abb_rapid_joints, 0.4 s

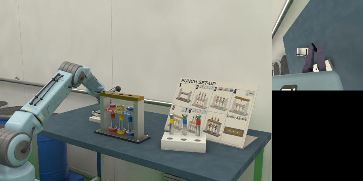R joints -10 55 17 64 -70 25 -95, 833 214 96, 77 8 -64, -25 -88 -41, 9. Torso joints 376. Base. Camera -463 -901 497, 80 58 -18, 59 -81 0
MoveAbsJ [-9.9,55.0,16.5,63.6,-69.5,24.8,-94.9], vmax, fine, tool0;
g_MoveTo 9.3;
Set_torso [376.2];
Set_base [0.0,0.0,0.0];

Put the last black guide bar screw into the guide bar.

MoveAbsJ [3.1,46.1,30.6,69.7,-50.6,32.7,-89.6], vmax, fine, tool0;
g_MoveTo 0.0;
Set_base [0.1,0.0,0.0];
